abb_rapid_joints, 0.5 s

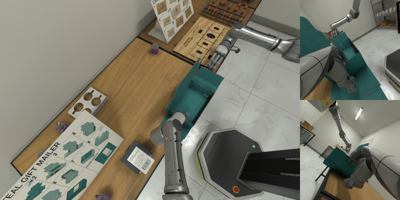R joints 19 42 -10 79 128 -83 -90, 550 -257 811, 7 73 -68, -2 68 73, 61, tips 13 14 134, 24 95 135, 6 87 135, -11 88 131. L joints 53 55 -75 99 123 -42 -65, 525 141 765, -14 -23 -96, 2 97 -23, 29, tips 15 -19 122, 16 -82 123, 6 -47 80, -11 -43 71. Torso joints 719. Base. Camera 528 393 1548, 27 -31 -91, -81 -58 -4
T_ROB_R: MoveAbsJ [18.6,41.8,-10.1,78.5,127.5,-82.7,-90.5], vmax, fine, tool0;
T_ROB_R: g_MoveTo 61.2;
T_ROB_R: Set_thumb [12.5,13.6,133.9];
T_ROB_R: Set_index [24.5,94.8,135.3];
T_ROB_R: Set_middle [6.4,87.2,135.4];
T_ROB_R: Set_ring [-11.4,87.8,131.2];
T_ROB_L: MoveAbsJ [53.2,55.4,-75.1,98.6,122.9,-42.3,-65.1], vmax, fine, tool0;
T_ROB_L: g_MoveTo 29.1;
T_ROB_L: Set_thumb [14.6,-19.2,121.7];
T_ROB_L: Set_index [16.4,-82.2,123.3];
T_ROB_L: Set_middle [6.0,-46.6,80.1];
T_ROB_L: Set_ring [-11.0,-43.4,71.0];
Set_torso [719.2];
Set_base [0.0,0.0,0.0];

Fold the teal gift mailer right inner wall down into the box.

T_ROB_R: MoveAbsJ [18.9,37.5,-12.1,81.7,128.0,-78.1,-89.4], vmax, fine, tool0;
T_ROB_R: g_MoveTo 45.7;
T_ROB_R: Set_thumb [13.4,23.2,133.4];
T_ROB_R: Set_index [24.4,82.3,135.3];
T_ROB_R: Set_middle [6.4,81.9,134.9];
T_ROB_R: Set_ring [-11.4,85.2,131.1];
T_ROB_L: MoveAbsJ [53.0,54.8,-75.2,97.4,123.2,-43.2,-65.0], vmax, fine, tool0;
T_ROB_L: g_MoveTo 29.6;
T_ROB_L: Set_thumb [14.6,-19.1,121.7];
T_ROB_L: Set_index [16.3,-83.1,123.3];
T_ROB_L: Set_middle [7.1,-47.7,82.2];
T_ROB_L: Set_ring [-10.0,-43.4,72.9];
